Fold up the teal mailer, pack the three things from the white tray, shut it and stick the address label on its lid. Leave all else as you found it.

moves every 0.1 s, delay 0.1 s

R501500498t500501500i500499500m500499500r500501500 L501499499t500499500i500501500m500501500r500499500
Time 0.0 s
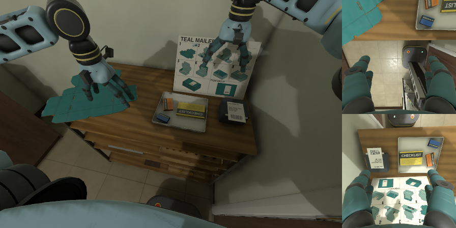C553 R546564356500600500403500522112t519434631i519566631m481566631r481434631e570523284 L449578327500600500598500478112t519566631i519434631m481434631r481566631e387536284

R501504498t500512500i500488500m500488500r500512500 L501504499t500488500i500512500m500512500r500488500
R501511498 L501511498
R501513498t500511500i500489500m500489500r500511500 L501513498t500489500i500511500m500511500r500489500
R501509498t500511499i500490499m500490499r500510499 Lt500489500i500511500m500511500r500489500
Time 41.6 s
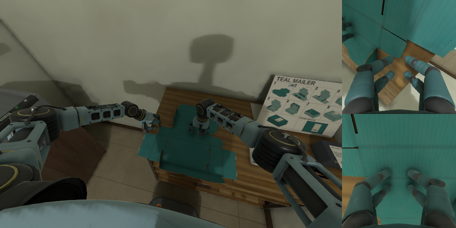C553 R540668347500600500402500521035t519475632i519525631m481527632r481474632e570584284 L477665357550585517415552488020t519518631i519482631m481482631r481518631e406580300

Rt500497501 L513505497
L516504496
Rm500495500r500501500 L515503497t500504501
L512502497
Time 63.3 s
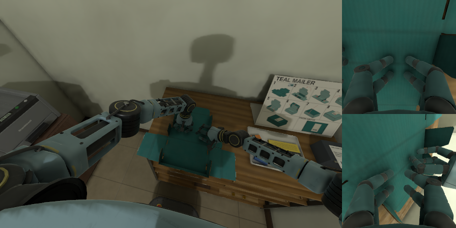C553 R542664342447569549441428537020t519482631i519519631m481518631r481481631e606590257 L517669353500600499403500522023t519520629i519481629m481481629r481518629e464582308

R515456502499500499500 L501478480t500509502i500491502m500490502r500510502e472486515
R520443502497498494500e523467497 L503476461t500507501i500492501m500492501r500509501
R520446499495495490500t500497500i500502500m500503500r500497500e518466503 L505484443t500504500
R515462498494493488500 L507493431500501500500m500497500
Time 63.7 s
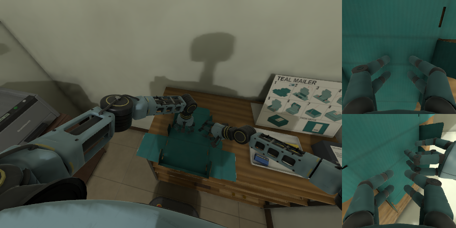C553 R546653341448570548440430538020t519482631i519519631m481518631r481481631e611583254 L518663346500600500402500522039t518528631i519473631m481473631r481527631e456578310

R510481499493493488500i500502500r500498500 L508500431t500498500i500502500m500502500r500498500
R507493500492493488500 L508507437499501500500t500490498i500515497m500514497r500486497
R506499500492493486500 L507515448t500498500i500502500m500502500r500498500
R506500500491492484500 L504522466t500489497i500517495m500517495r500483495
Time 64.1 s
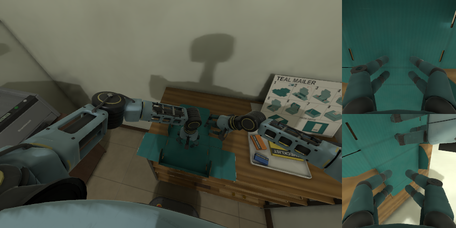C553 R551644342455580539428442537025t519479631i519520631m481521631r481479631e613576258 L521663325500600501403500523036t518527631i519474631m481474631r481526630e451578312

R506500499491492483500 L501523483t500502501i500496501m500496501r500503501
R506500499490491482500 L499517494
R506501499490491481500
R507503500490491481500 Lt500506502i500492502m500493502r500507502
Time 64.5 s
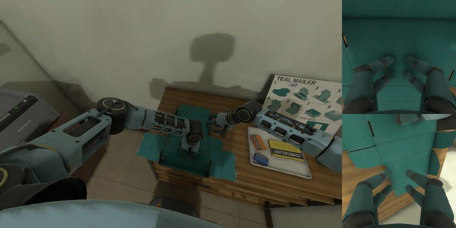C553 R554644341468591526415460535025t519479631i519521631m481521631r481479631e610573264 L522669317500600500403500523024t518521629i519481629m481480629r481520629e453582310

R507503501490491480500 Li500491502m500493502r500507502
R507503501489491480500 Lt500507502i500490502m500492502r500508502
R506502500490491482500 Lt500508503i500490503m500491503r500509503
R504501500493494488500 Lt500508503i500490503m500490503r500510503
